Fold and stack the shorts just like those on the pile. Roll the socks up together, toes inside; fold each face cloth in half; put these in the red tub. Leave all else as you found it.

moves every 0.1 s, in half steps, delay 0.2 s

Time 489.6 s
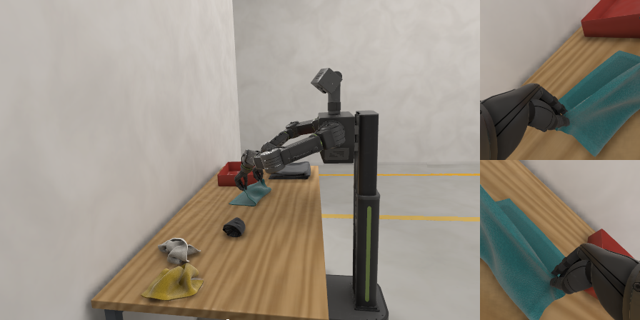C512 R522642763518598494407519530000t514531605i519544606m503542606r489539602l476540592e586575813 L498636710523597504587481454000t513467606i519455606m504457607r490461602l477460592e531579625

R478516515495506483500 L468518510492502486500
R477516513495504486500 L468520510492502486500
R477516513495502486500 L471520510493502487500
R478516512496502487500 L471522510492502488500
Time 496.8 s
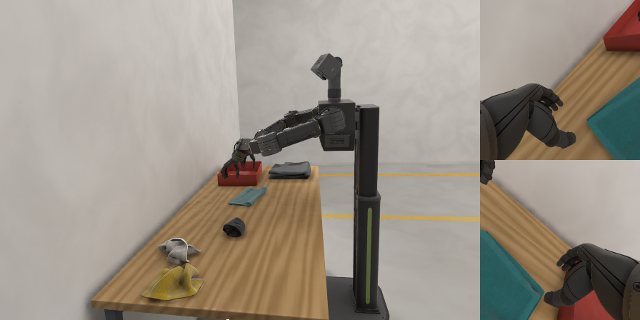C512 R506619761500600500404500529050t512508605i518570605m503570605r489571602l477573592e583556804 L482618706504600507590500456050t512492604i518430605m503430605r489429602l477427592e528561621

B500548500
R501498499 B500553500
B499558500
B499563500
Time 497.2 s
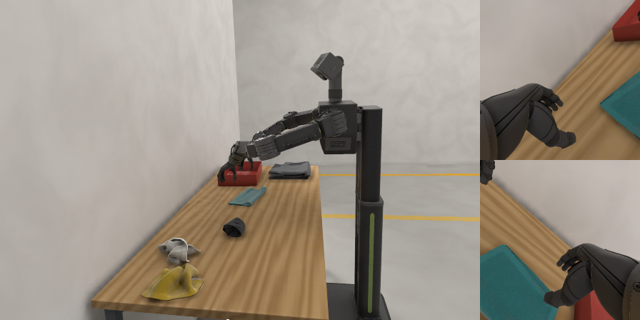C512 R502619741500600500404500529050t512508605i518570605m503570605r489571602l477573592e579556785 L478618686504600507590500456050t512492604i518430605m503430605r489429602l477427592e523561601

B500566500
B500569501
B500571501
B500572500
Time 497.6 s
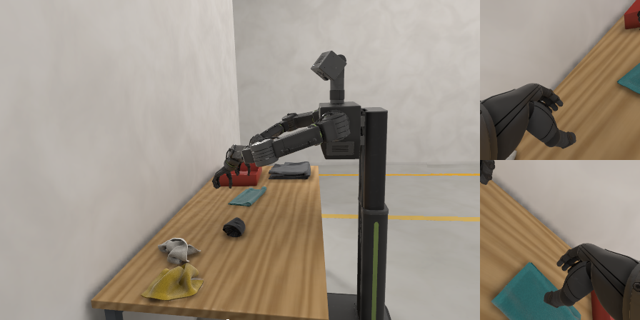C512 R496618713500600500404500529050t512508605i518570605m503570605r489571602l477573592e573556757 L472618658504600508590500456050t512492604i518430605m503430605r489429602l477427592e518561574

B500572500
B499572500
B499571500
B500569500
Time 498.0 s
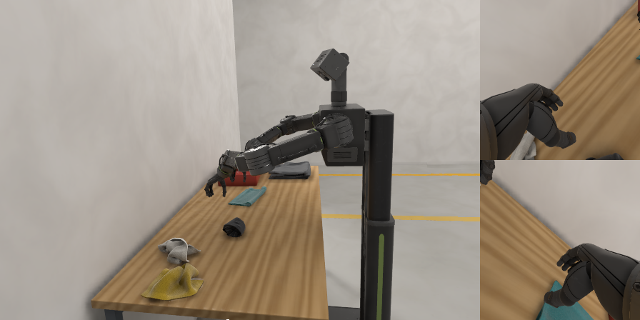C512 R490619683500600500404500529050t512508605i518570605m503570605r489571602l477573592e567556727 L466618628504600508590500456050t512492604i518430605m503430605r489429602l477427592e511561544

B500566500
B500563500
B500559500
B500554500
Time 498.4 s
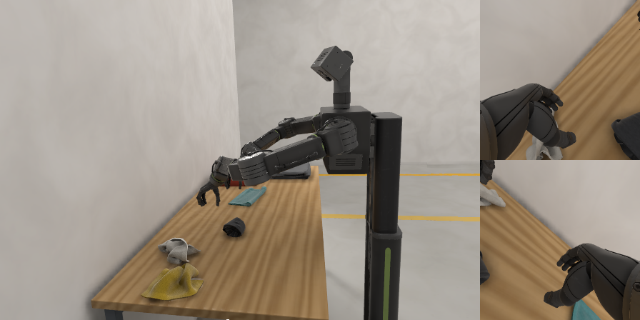C512 R484618655500600501404500529050t512508605i518570605m503570605r489571602l477573592e561556699 L460618600504600508590500456050t512492604i518430605m503430605r489429602l477427592e506561516

B499548500
B499542500
B500536501
B500530501
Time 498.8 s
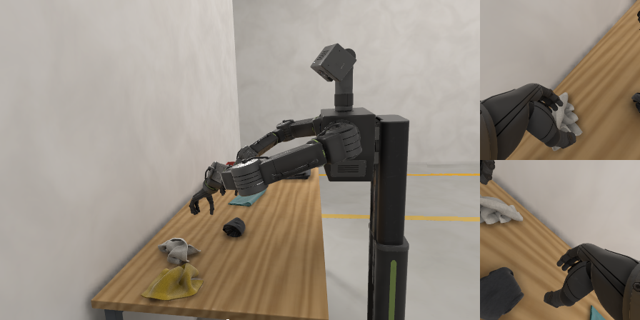C512 R480618634500600501404500529050t512508605i518570605m503570605r489571602l477573592e556556679 L456618579504600508590500456050t512492604i518430605m503430605r489429602l477427592e501561495

B500523500
B500515499
B500507500
hold
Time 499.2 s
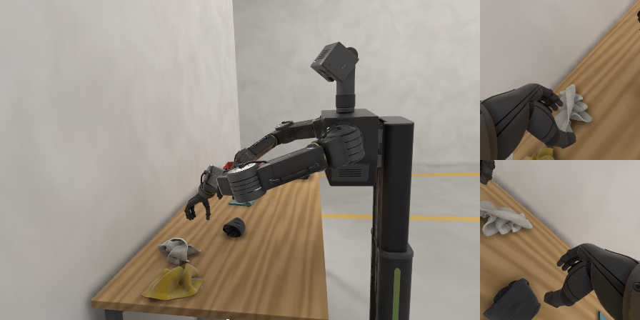C512 R477618624500600501404500529050t512508605i518570605m503570605r489571602l477573592e554556668 L453618569504600508590500456050t512492604i518430605m503430605r489429602l477427592e499561485

hold
hold
hold
hold
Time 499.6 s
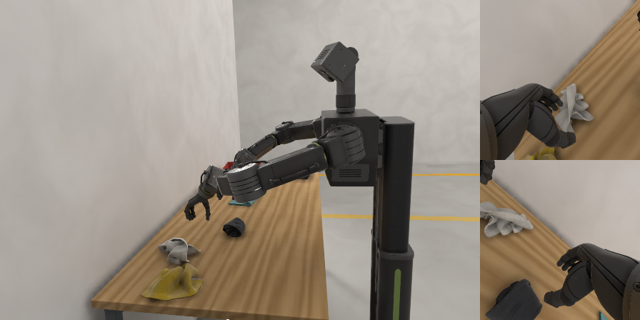C512 R478618624500600500404500529050t512508605i518570605m503570605r489571602l477573592e554556668 L454618569504600508590500456050t512492604i518430605m503430605r489429602l477427592e499561485

R498498489 L502496487504500499500
R491498481500498500500t500501500r500498500l500498500 L504492480507498496500
R483500470501496501500t501506500i500498500m500498500 L504490466512498495500
R475502458500494503500t500502500 L503486451517496492500
